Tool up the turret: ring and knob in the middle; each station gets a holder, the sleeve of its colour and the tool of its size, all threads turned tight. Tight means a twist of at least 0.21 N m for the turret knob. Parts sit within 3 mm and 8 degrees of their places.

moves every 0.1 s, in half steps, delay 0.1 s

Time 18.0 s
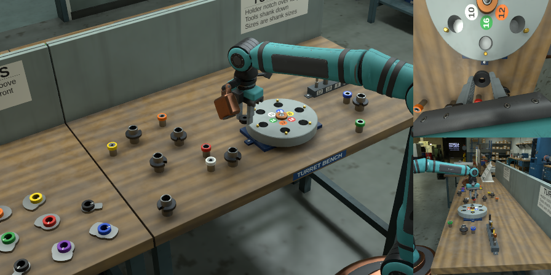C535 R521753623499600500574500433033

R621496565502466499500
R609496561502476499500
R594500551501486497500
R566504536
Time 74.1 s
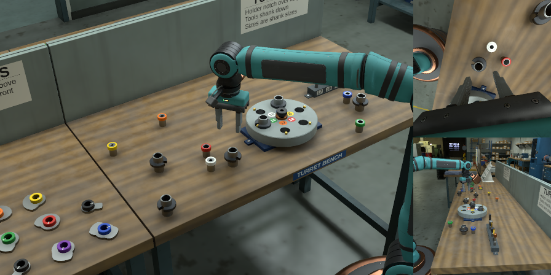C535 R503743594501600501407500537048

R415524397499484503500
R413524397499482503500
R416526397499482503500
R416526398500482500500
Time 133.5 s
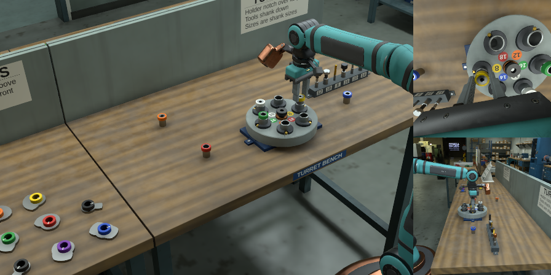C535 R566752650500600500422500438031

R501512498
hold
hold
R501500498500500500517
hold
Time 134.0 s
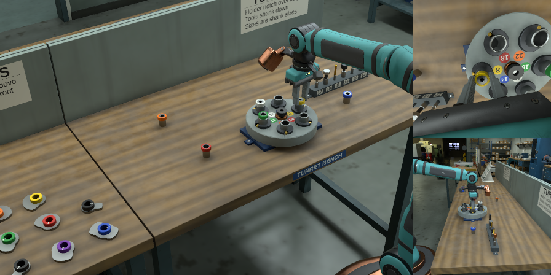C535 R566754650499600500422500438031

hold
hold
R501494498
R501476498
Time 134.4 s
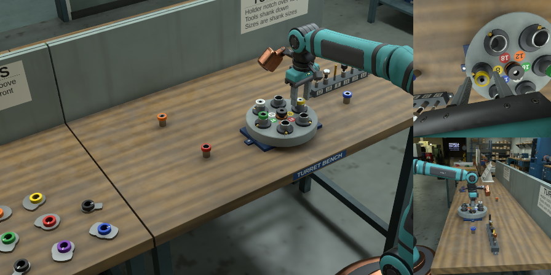C535 R566755650500600500422500438048

R503454500500498500500
R515432507500490500500
R532424518500482500500
R559448536500470500500
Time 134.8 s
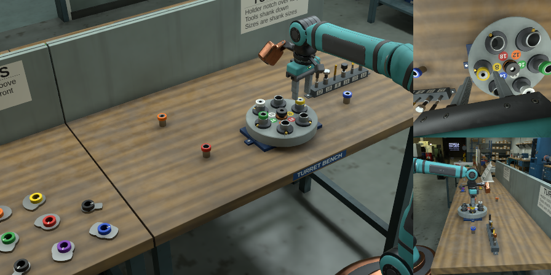C535 R567747650500600500423500436048

R582484549500462500500
R600520560501456499500
R608538564501454499500
R608546565502452499500
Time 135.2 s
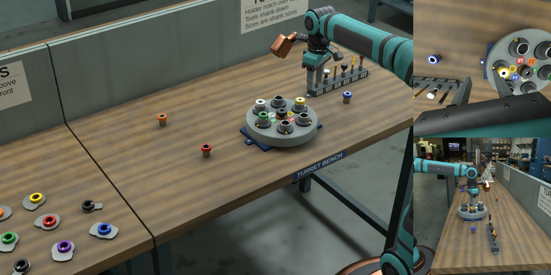C535 R581745659499600500440500420048

R607550564501452497500
R607550564501452497500
R605550564501454497500
R595546558500462500500
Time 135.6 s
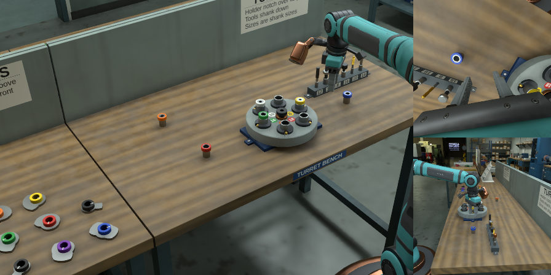C535 R599753670500600500465500406048

R582542549500474500500
R557536534500486500500
R535528519502494498500
R516516507
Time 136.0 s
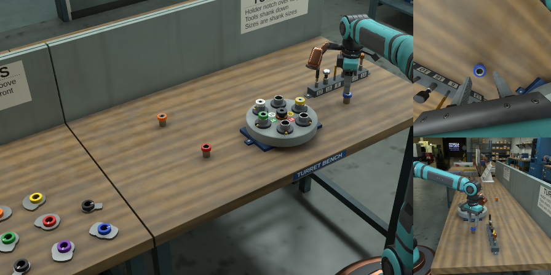C535 R612761679499600500479499402048

hold
hold
R500498498500500500500
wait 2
R497510496
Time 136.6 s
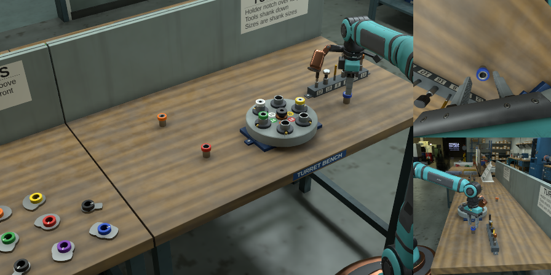C535 R613762679500600500480500402048

R497524496
R497530496
R499526496
R499514496
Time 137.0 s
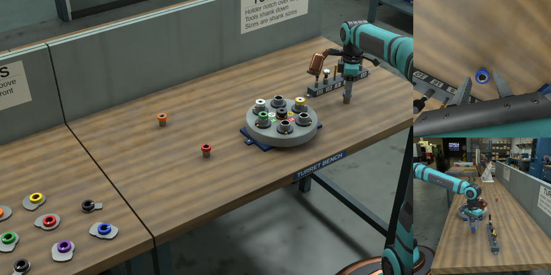C535 R613766679500600500480500402048

hold
R500500498
R500498498500500500460
R500498498500500500460
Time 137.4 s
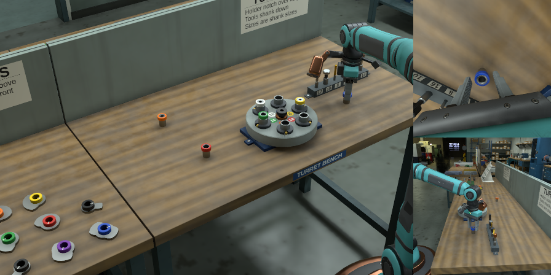C535 R613768679500600500480500402048

R500498498500500500460
R500498498500500500470
R500496498
R500480498
R495462497
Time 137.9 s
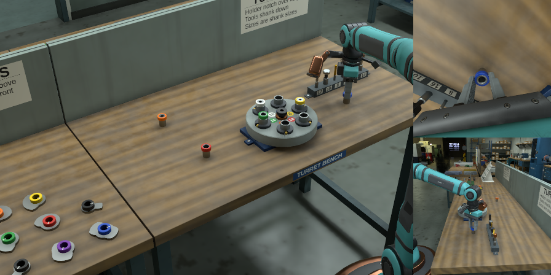C535 R613768679500600500480500402030

R475442489
R447432480502502500500
R416438470
R397448466500504500500
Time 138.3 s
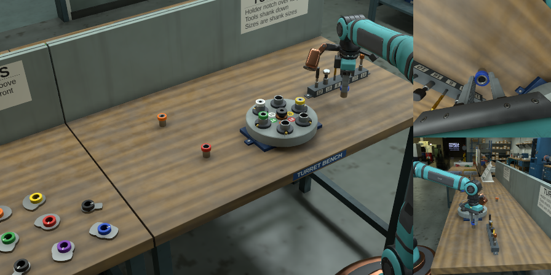C535 R608759677500600500479500402030

R385458461500506502500
R383462460
R382462460500506502500
R382462460
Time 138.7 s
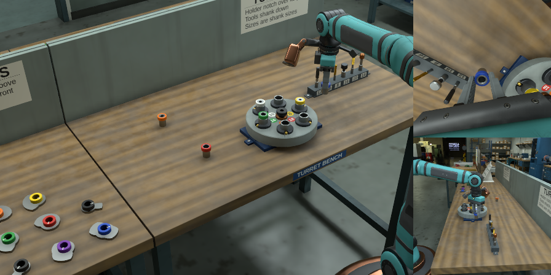C535 R589752671500600501476501403030

R381464461498506500500
R382462460
R382464461501506502500
R386468461501504502500
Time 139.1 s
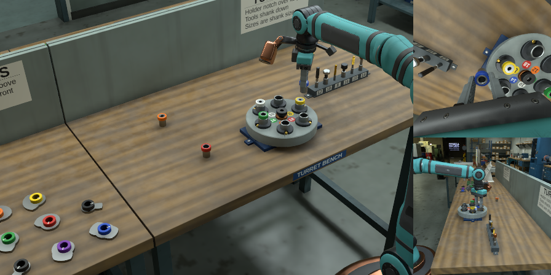C535 R569746665501600500474500404030

R399480466501504502500
R417494472
R444508481
R469514488
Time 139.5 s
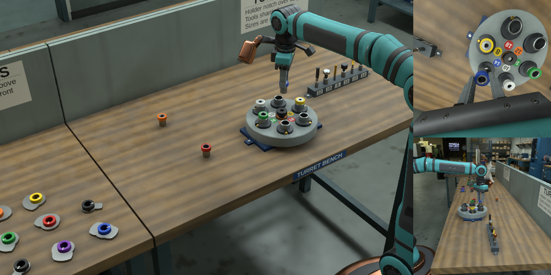C535 R552743659500600501472501404030

R488512495
hold
hold
hold
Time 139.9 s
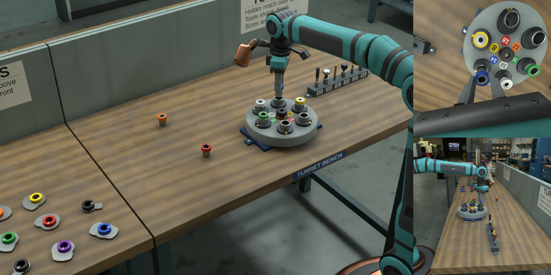C535 R549745659500600500472500404030

R502502499
R504508499
R504516499
R501522498
R501528498
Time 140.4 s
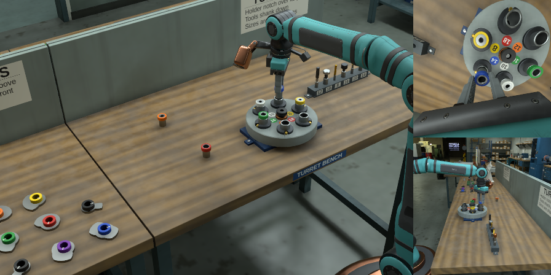C535 R549748659500600500472500404030

R499534498
R502530499
R502524499
hold
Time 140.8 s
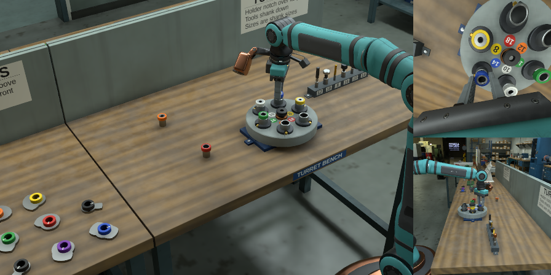C535 R549753659500600500472500404030

R501504498
hold
hold
R501500498500500500518
hold
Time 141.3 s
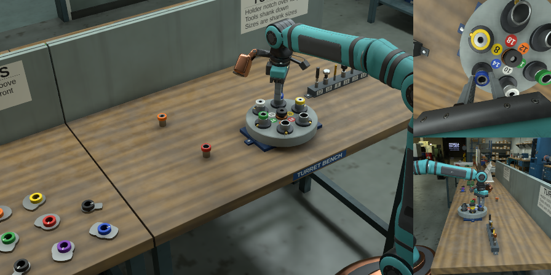C535 R549754659500600501472501404030

hold
hold
R502486499
R500464500
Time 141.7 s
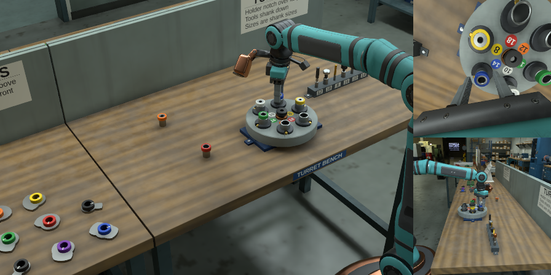C535 R549755658500600501472500404048

R487446498
R462436497
R427450492
R394476493
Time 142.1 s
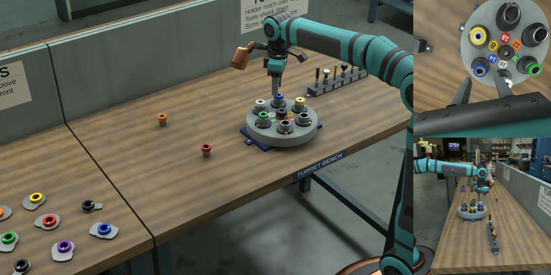C535 R546746658500600501472501404048

R372504489
R364518490
R361522489
R363522488
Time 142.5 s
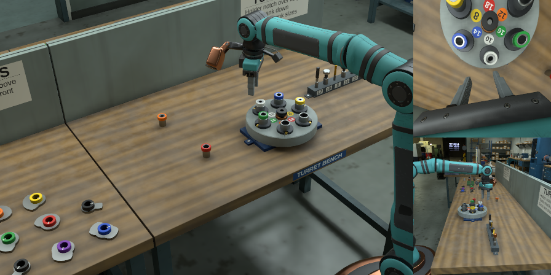C535 R524747657500600501472501404048

R361522489
R363524489
R363522489
R363524489
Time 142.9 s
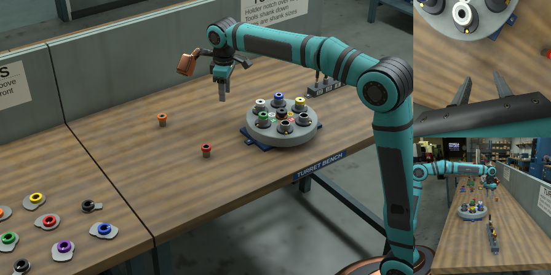C535 R500751655501600501472501404048

R363522489
R363522488
R363522488499500502500
R364522490
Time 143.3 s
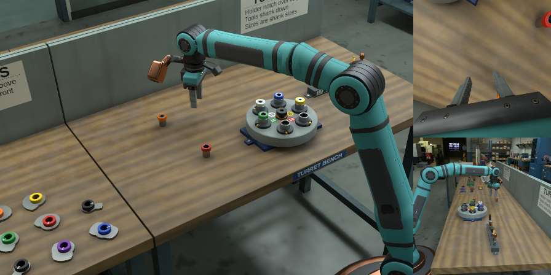C535 R476755653501600501472501404048

R372522492
R387520492
R414518492
R444518494
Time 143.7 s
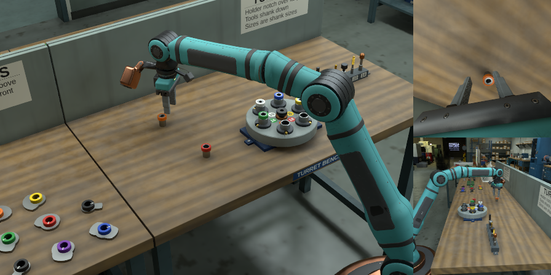C535 R455759652500600500471500404048

R472514496
R489508499
hold
hold
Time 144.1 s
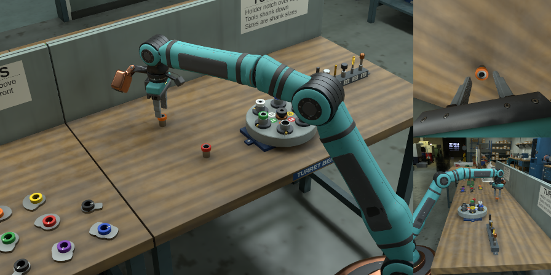C535 R449762652500600500472500404048

hold
hold
R504510499
R504522499
R504530499
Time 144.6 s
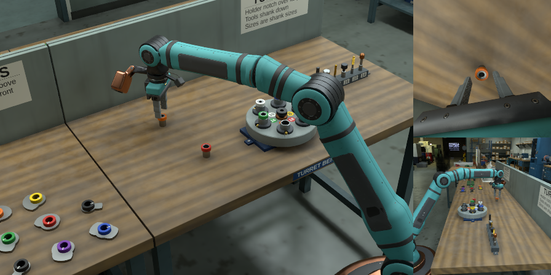C535 R449763652500600500472500404048

R504526499
hold
hold
hold
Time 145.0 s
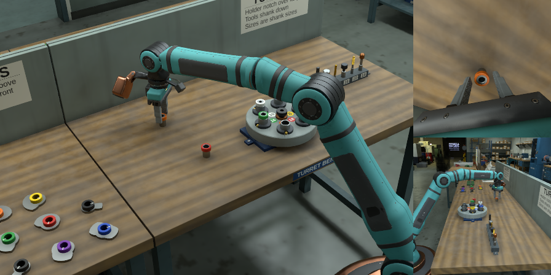C535 R449768652500600500472500404048

R502496499500500500460
R502498499500500500460
R502498499500500500460
R502498499500500500490
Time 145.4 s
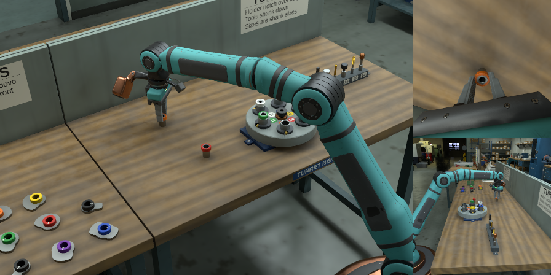C535 R449768652500600500472500404030

R504494499500500500490
R506478498500500500490
R513458496
R538432489
R567416480
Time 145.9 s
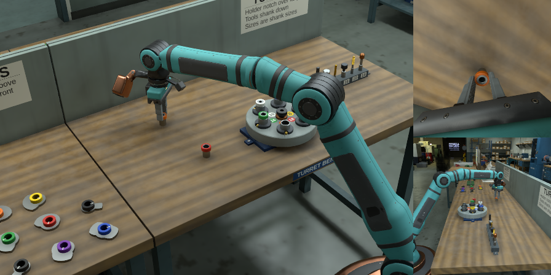C535 R450766651500600500472500404030

R595418470
R611432465
R620450463
R626462461
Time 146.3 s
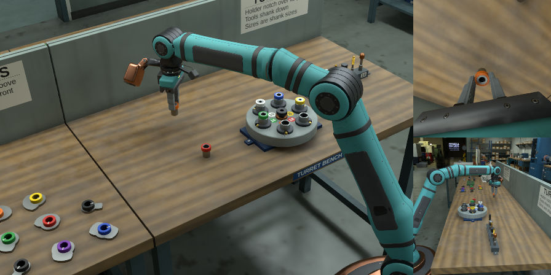C535 R463753647500600500472500404030

R628468461
R630472460
R630474460
R630476460
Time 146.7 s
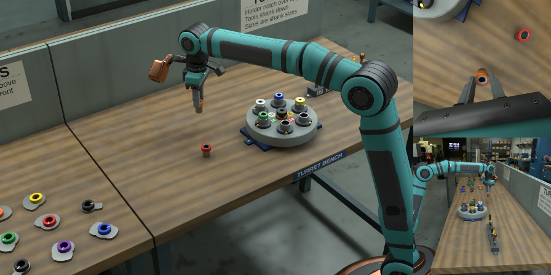C535 R484748641500600500472500404030

R630476458
R630476460
R632476460
R630476460
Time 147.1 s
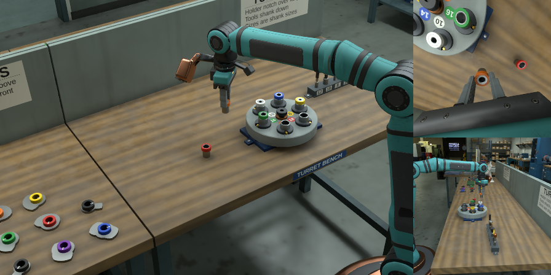C535 R506744634499600500472500404030

R630476460
R630476459
R630482460
R626490462
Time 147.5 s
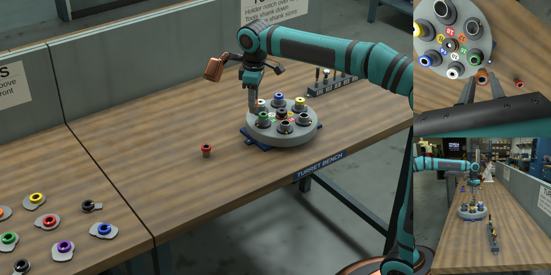C535 R528741628499600500472500404030

R609508467
R586522473
R555530482
R530528489
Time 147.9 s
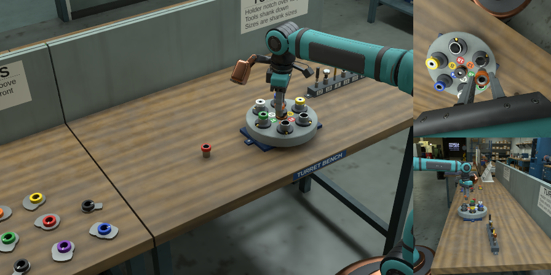C535 R547742622499600500472500404030

R511518495
hold
hold
hold
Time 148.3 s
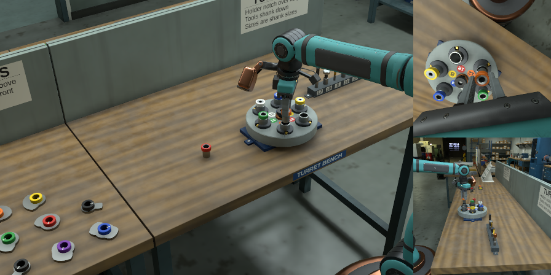C535 R551746621500600500472500404030

R501500498
R501504498
R501512498
R501520498
R502530499
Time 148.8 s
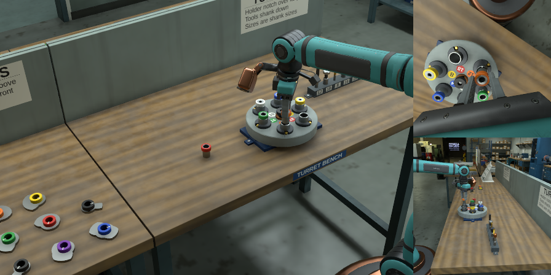C535 R551747620500600500472500404030

R502534499
R500532500
R501522498
R501512498
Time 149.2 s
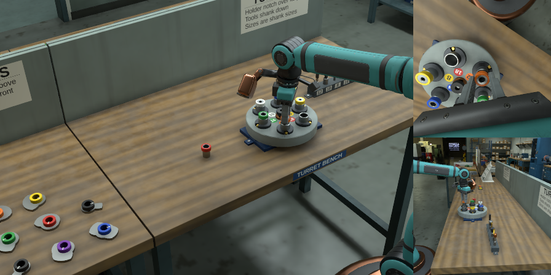C535 R551753621500600500472500404030

hold
hold
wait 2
R502500499500500500518
hold
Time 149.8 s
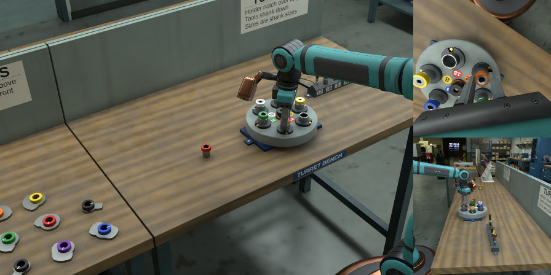C535 R551754620500600500472500404030

hold
hold
R501486498
R499468498
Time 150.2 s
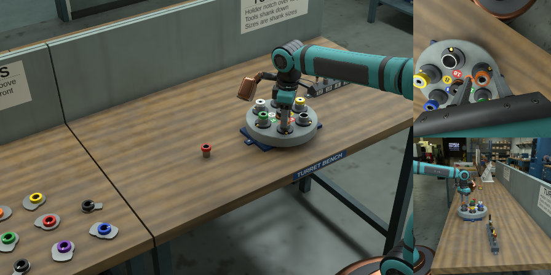C535 R551754621500600500472500404048

R493444496
R479424494
R453430489
R422458481
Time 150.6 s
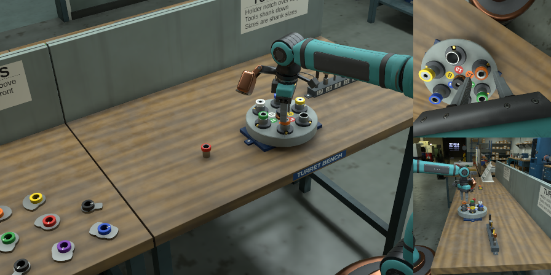C535 R549747620500600500472500404048

R397494476
R383522472
R379534471
R378540469
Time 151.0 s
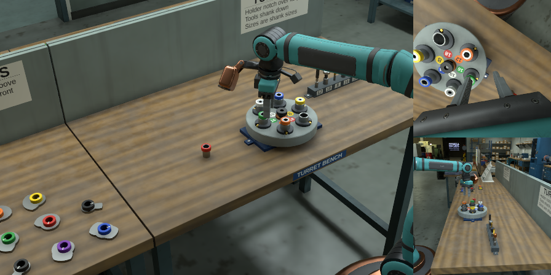C535 R534743617500600500472500404048

R378542470
R378544469
R379544471
R379542473
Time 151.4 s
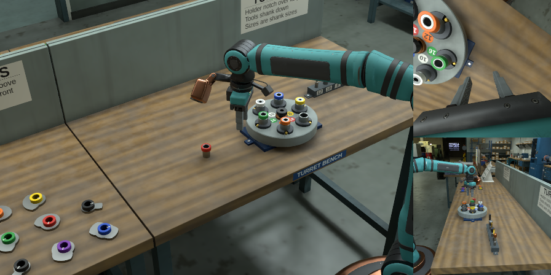C535 R513751612501600500472500404048

R390540474
R403536477
R428530482
R455526488
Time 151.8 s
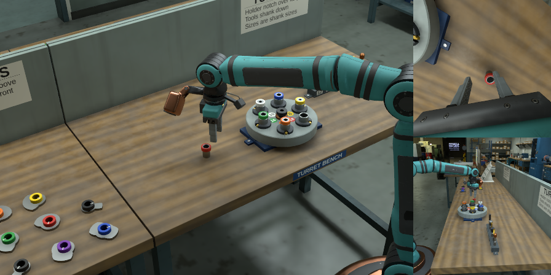C535 R493758608501600500472500404048

R477518494
hold
hold
hold
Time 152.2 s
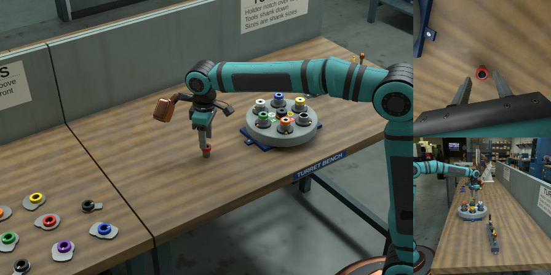C535 R487762606500600500472500404048

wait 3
R504496499
hold
hold
R504512499
R504524499
R504532499
